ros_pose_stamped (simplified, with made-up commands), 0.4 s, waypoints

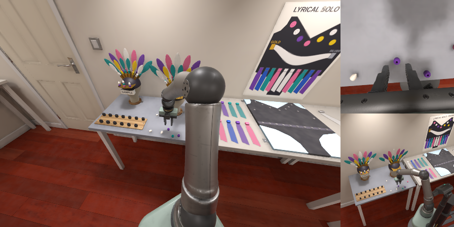R 502 -128 64, 0 0 -100, -59 -80 0, 32. Base. Head -27 40. Camera 8 111 612, 68 -35 -64, -45 -89 0
pose: {position: {x: 0.5017, y: -0.1279, z: 0.0644}, orientation: {x: 0.950, y: -0.313, z: 0.001, w: 0.001}}
gripper: {position: 0.0319}
base: {forward: 0.0000, left: 0.0000, turn_left: 0.000}
head: {pan: -0.472, tilt: 0.697}

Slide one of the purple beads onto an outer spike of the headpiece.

pose: {position: {x: 0.5013, y: -0.1267, z: 0.0138}, orientation: {x: 0.950, y: -0.313, z: 0.001, w: -0.003}}
